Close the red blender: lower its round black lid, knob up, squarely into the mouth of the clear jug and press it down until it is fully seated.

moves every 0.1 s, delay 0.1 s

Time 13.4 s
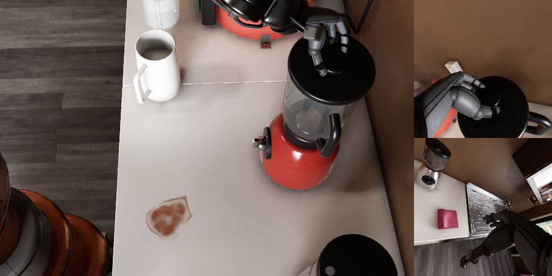C562 R441647264500600500573500432080t513490603i518589604m503590605r489590602e363554298 L553657370537586464430501429030t515489605i514433605m505462553r492464547e451613408

L500518500
L501519500
L501521500
L501523500
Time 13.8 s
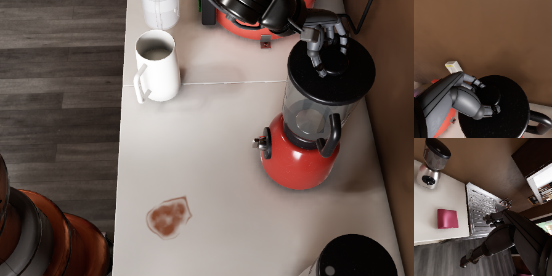C562 R441647264501600500573500432080t513490603i518589604m503590605r489590602e363554298 L553658370538585464429501429029t516489605i514432605m505462553r492464547e451613408

L502524500
L502525500
hold
L502526499
hold
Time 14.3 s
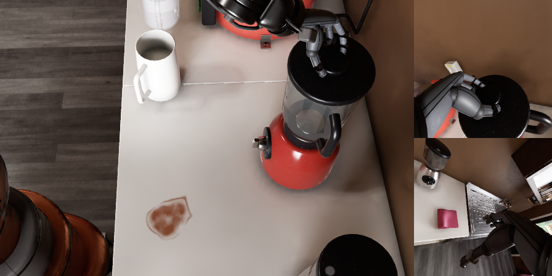C562 R440646264501600500573500432080t513490603i518589604m503590605r489590602e363554298 L552658370538585464429502429029t518489604i515432605m505462553r492464547e451614409

hold
L503522500t498490499i499512499
L503517500t499500500i500501500
L503512499t500502500i500498500
L502506499t500504500i500496500
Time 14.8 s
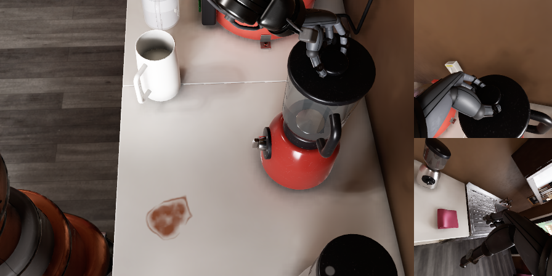C562 R441647264501600500573500432080t513490603i518589604m503590605r489590602e363554298 L552658370537586464429501429030t518490604i516431605m505462553r492464547e451613409

L502499499t498511500i499489500m500501502r500501502
L502491499t496524498i498478498m500501506r500501504
L501480500t495519498i497479497m500502506r500502505
L498473500t497510498i498490498m500501506r500501505e498488499
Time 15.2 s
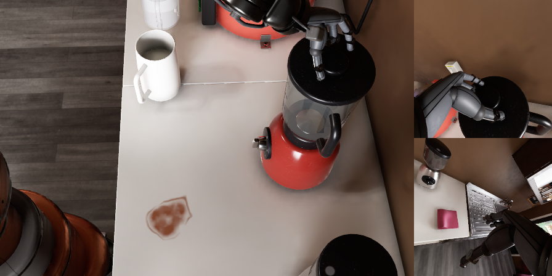C562 R442647264500600500573500432080t513490603i518589604m503590605r489590602e363554297 L553656370536586465430500429055t516506604i515415604m505463556r492465550e451611408

L492471500t498501500i499499500m500500504r500501504e495487503
L486473500i499503501m500499503r500500503
L476476500
L466480500r500500501
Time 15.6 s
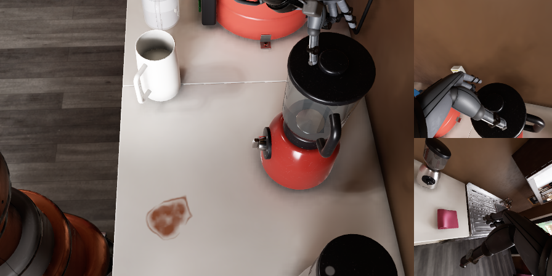C562 R442647264500600500573500432080t513490603i518589604m503590605r489590602e363555297 L549644370536586465430500429061t513511603i513410604m505464561r492466555e449605409

L458485500
L456489500e475480521
L462493500e479486517
L472497500
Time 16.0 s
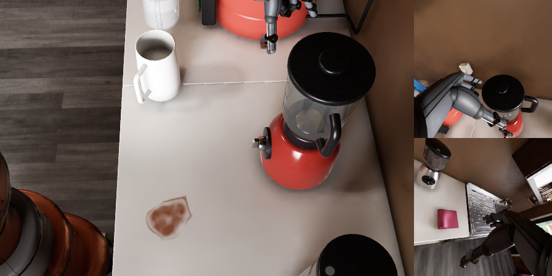C562 R441647264500600500573500432080t513490603i518589604m503590605r489590602e363554297 L531638370536586465430500429061t513511603i513411604m505463562r492466555e439595418

L485499500
hold
hold
L500500500
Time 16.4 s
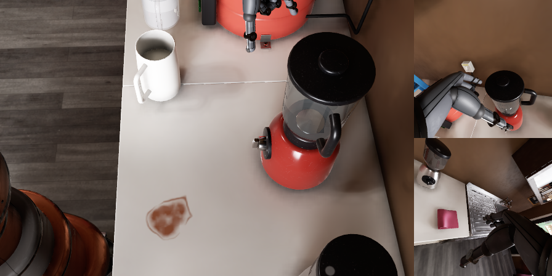C562 R442647264500600500573500432080t513490603i518589604m503590605r489590602e363554297 L526638370536586465430500429061t513511603i513411604m505463562r492466555e434592421

hold
hold
hold
hold
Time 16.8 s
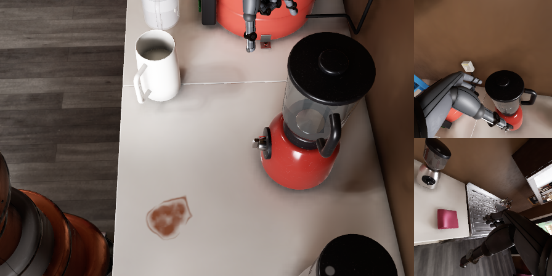C562 R442647264500600500573500432080t513490603i518589604m503590605r489590602e363554297 L525638370536586465430500429061t513511603i513411604m505463562r492466555e434592421

hold
hold
hold
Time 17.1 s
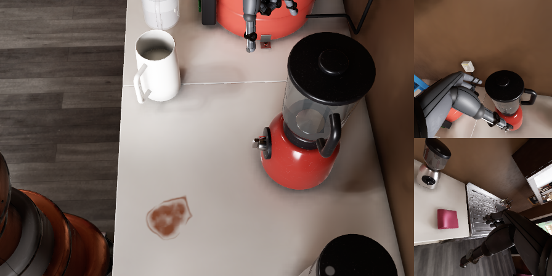C562 R442647264500600500573500432080t513490603i518589604m503590605r489590602e363554297 L526638370536586465430500429061t513511603i513411604m505463562r492466555e434592421

hold
hold
hold
hold
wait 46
done
